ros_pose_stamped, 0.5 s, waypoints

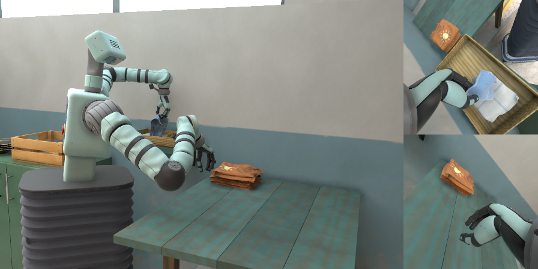R 442 -168 953, 0 0 -100, 94 33 0, 19, tips 13 24 105, 18 55 105, 3 56 105. L 402 441 1092, -42 41 -81, -58 56 59, 1, tips 12 -34 103, 18 -47 104, 3 -49 104. Base. Camera -69 -1501 1324, 34 92 -16, 94 -34 3
right_pose: {position: {x: 0.4418, y: -0.1681, z: 0.9535}, orientation: {x: 0.580, y: 0.815, z: -0.001, w: 0.002}}
right_gripper: {position: 0.0192}
right_thumb: {thumb_x: 0.0128, thumb_y: 0.0237, thumb_z: 0.1047}
right_index: {index_x: 0.0177, index_y: 0.0553, index_z: 0.1050}
right_middle: {middle_x: 0.0034, middle_y: 0.0556, middle_z: 0.1051}
left_pose: {position: {x: 0.4023, y: 0.4405, z: 1.0916}, orientation: {x: 0.370, y: -0.875, z: -0.288, w: 0.120}}
left_gripper: {position: 0.0012}
left_thumb: {thumb_x: 0.0123, thumb_y: -0.0343, thumb_z: 0.1028}
left_index: {index_x: 0.0176, index_y: -0.0470, index_z: 0.1040}
left_middle: {middle_x: 0.0034, middle_y: -0.0493, middle_z: 0.1044}
base: {forward: 0.0000, left: 0.0000, turn_left: 0.000}

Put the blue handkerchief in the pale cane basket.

right_pose: {position: {x: 0.4419, y: -0.1682, z: 0.9534}, orientation: {x: 0.580, y: 0.815, z: -0.001, w: 0.002}}
right_gripper: {position: 0.0184}
right_thumb: {thumb_x: 0.0128, thumb_y: 0.0235, thumb_z: 0.1047}
right_middle: {middle_x: 0.0034, middle_y: 0.0548, middle_z: 0.1051}
left_pose: {position: {x: 0.4705, y: 0.3749, z: 1.0066}, orientation: {x: 0.375, y: -0.885, z: -0.256, w: 0.106}}
left_gripper: {position: 0.0000}
left_thumb: {thumb_x: 0.0132, thumb_y: -0.0378, thumb_z: 0.1014}
left_index: {index_x: 0.0173, index_y: -0.0446, index_z: 0.1031}
left_middle: {middle_x: 0.0035, middle_y: -0.0490, middle_z: 0.1034}
base: {forward: -0.0001, left: 0.0000, turn_left: 0.001}
